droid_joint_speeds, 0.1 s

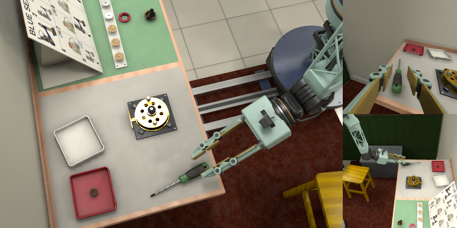R joints -38 59 115 -153 60 -3, 862 488 76, 89 20 -41, 22 -97 0, 46. Torso joints 154. Camera 1052 715 1050, -13 -37 -92, -96 27 3

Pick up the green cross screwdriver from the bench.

[-0.01, 0.36, -0.11, -0.07, 0.77, 0.16, 0.74, 0.000]
